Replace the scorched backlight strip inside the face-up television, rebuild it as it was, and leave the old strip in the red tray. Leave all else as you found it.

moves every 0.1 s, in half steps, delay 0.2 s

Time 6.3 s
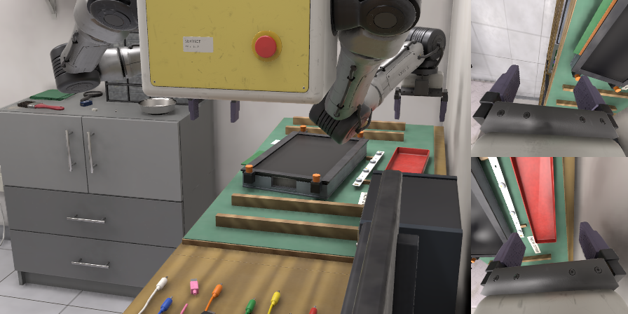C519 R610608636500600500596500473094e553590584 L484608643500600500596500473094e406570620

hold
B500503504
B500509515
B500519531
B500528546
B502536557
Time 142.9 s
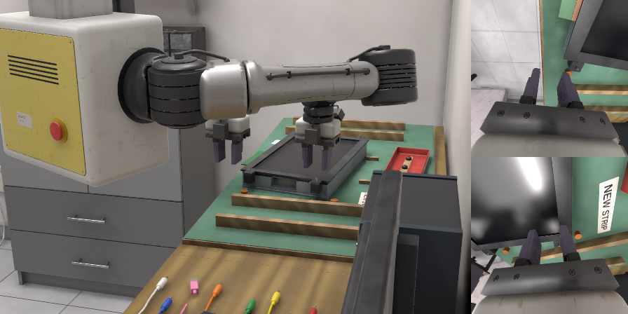C519 R547630611500600500591500458034e568562538 L494629621500600500591500458033e429588672

R525526435e505510436 L527528465e521508485
R514538461 L521538475e523518477
R505540484 L513540485e513524481
R502530496 L506530490
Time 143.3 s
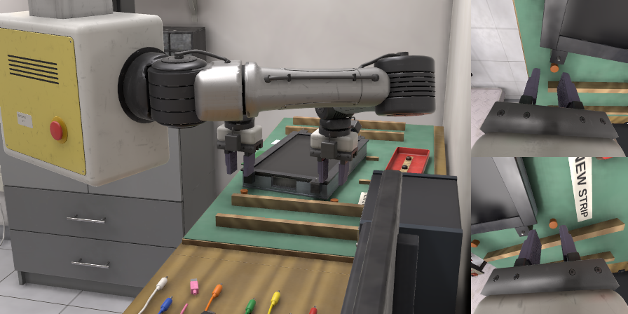C519 R553634595500600500591500458034e571563520 L501634613500600500591500458033e437591666

R502516500 L504516496
L502506500
hold
hold
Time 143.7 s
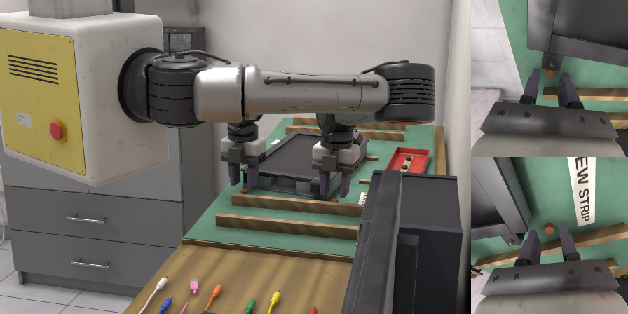C519 R554640594500600500591500458034e571566519 L502640611500600500591500458033e439594663

R498506500 L500506500
R500514500 L500514500
R500524500 L500524500
R500530500500498500473 L500528498500500500474
R500526500 L500526498
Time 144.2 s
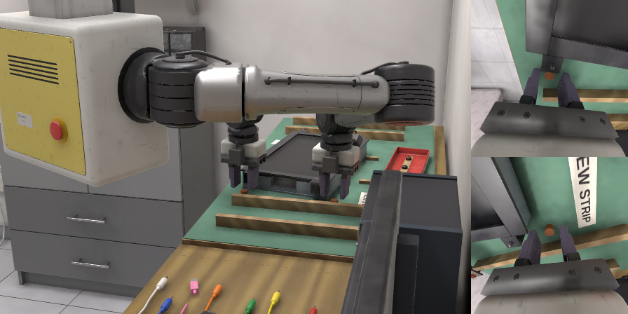C519 R554641594500600500591500458034e571567519 L502641611500600500591500458033e439595663

R500518498 L500518500
R500508500
hold
hold
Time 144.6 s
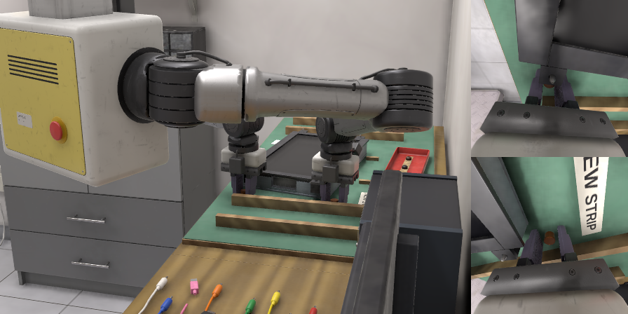C519 R553646594500600500591500459025e570569520 L502647611500600500591500458018e439598662

R500500500500500500492 L500502500500500500492
R500500500500500500492 L500502500500500500492
R500500500500500500492
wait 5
R500492500 L500494500
R500482500 L500484502
R500466500 L500464502
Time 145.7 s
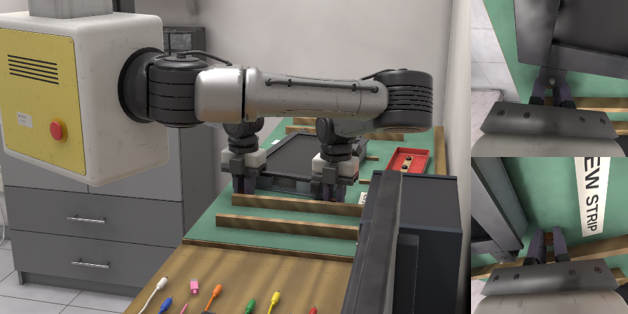C519 R553647594500600500591500459016e570570520 L502647611500600500591500458016e439598662

R500454502 L502448506
R492446508e502470502 L505440514e502484506
R483446519e501468516 L507442524e503462514
R467458533 L512458536
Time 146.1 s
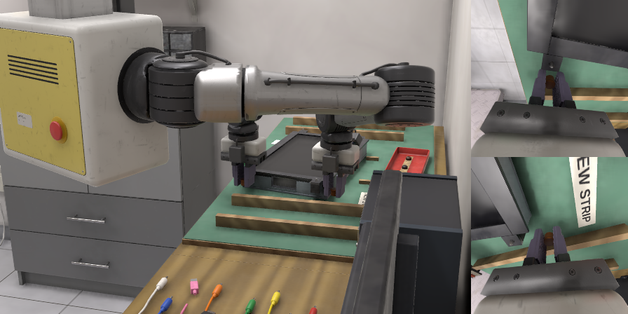C519 R553639594500600500591500459016e571567519 L503638612500600500591500458016e439595663

R458472544 L514476543
R464490538 L509494534
R477500521 L505502520
R490502508
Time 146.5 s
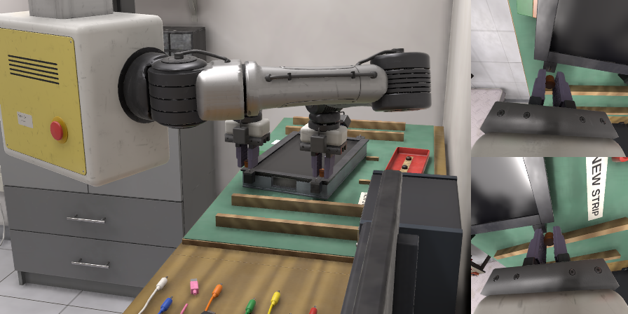C519 R546631602500600500591500459016e570562525 L505630619500600500591500458016e439589666

R498500502
L502500500
hold
R500502500
R500504500 L500504500
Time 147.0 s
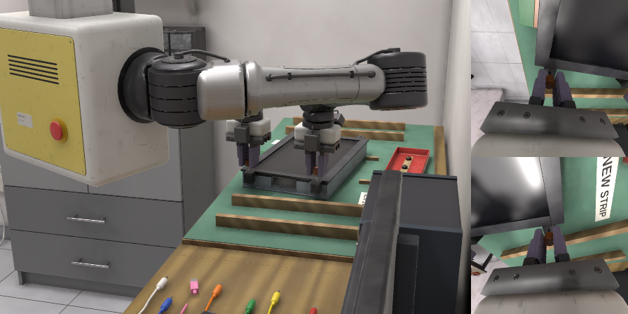C519 R544631603500600500591500459016e570562529 L505631621500600500591500458016e438588667

R500508500 L500508500
R500512500 L500514500
R500516498 L500516500
R500518498 L498518498
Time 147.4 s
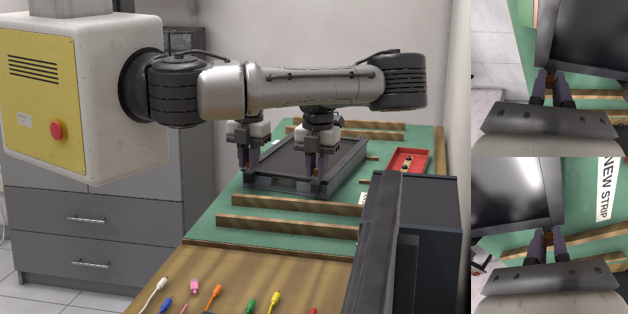C519 R544632603500600500591500459016e570563529 L505632621500600500591500458016e438589667

R500518498 L498518498
R500514500 L498514500
R500514498 L498514500
hold
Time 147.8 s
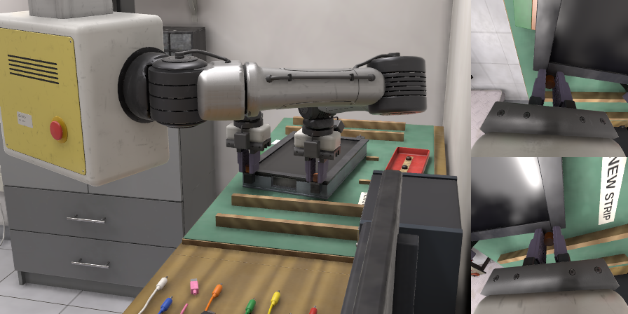C519 R544635603500600500591500459016e570564529 L505635621500600500591500458016e437590666

hold
R498518498 L498516500
R498520498 L496518500
R498522498 L496522498
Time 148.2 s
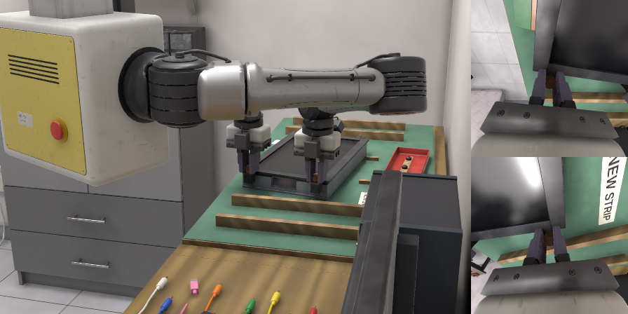C519 R544635603500600500591500459016e570565529 L505635621500600500591500458016e437591666

R498524496 L496524498
R498524496
hold
hold
